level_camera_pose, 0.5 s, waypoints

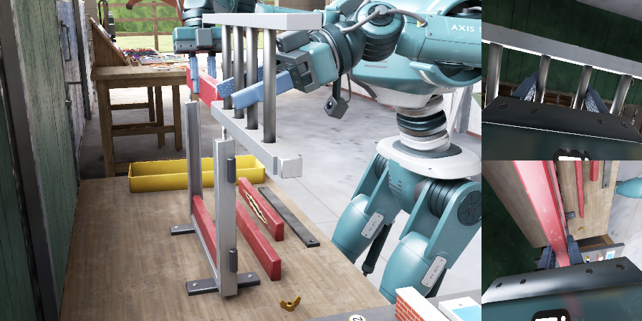R -78 163 1020, 5 97 -23, 97 1 25, 22. L -10 108 628, -91 34 -24, 25 -1 -97, 79. Base. Camera 552, 0 30 95, 100 1 0
R481541505505597477597501525022 L498527407409534476525499403079 B500500500

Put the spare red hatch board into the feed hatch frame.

R481561505505597477597501525000 L498526407409534476525499403040
